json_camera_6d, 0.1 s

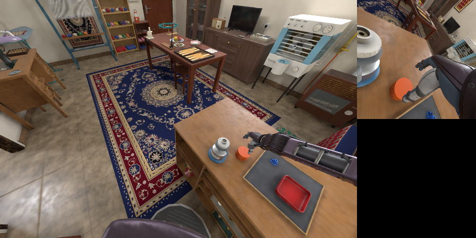R 358 132 614, 0 66 75, 14 -74 65, 76, tips 13 -4 105, 20 85 106, 5 85 105, -9 34 55, -18 33 50. Base. Camera 676, 0 -66 -75
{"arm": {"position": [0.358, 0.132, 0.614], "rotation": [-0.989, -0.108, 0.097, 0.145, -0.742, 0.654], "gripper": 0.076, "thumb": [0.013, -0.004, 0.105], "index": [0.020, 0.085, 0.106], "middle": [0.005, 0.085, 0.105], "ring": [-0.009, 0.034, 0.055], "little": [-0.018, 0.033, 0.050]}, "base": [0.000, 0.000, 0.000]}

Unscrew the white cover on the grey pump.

{"arm": {"position": [0.330, 0.101, 0.579], "rotation": [-0.998, -0.050, 0.044, 0.067, -0.748, 0.660], "gripper": 0.066, "thumb": [0.013, 0.007, 0.106], "index": [0.020, 0.082, 0.107], "middle": [0.005, 0.080, 0.105], "ring": [-0.009, 0.034, 0.054], "little": [-0.017, 0.033, 0.049]}, "base": [0.000, 0.000, 0.000]}
